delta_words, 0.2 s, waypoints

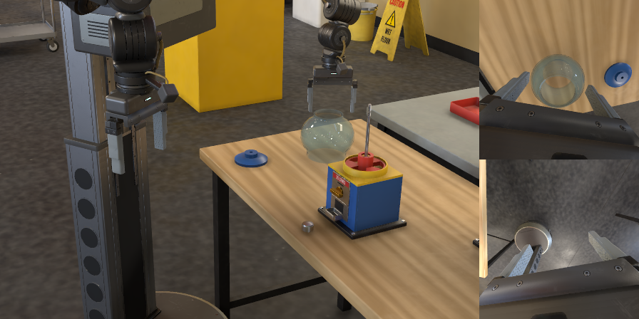R -176 522 1181, 0 100 0, -50 0 -86, 110. L 265 742 2010, 0 100 -9, -100 0 6, 110. Camera 909, 0 41 91, 100 0 0

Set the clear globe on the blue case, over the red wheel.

R right 0 L left 3 down 4 away 29 tipaway 5 cw 1
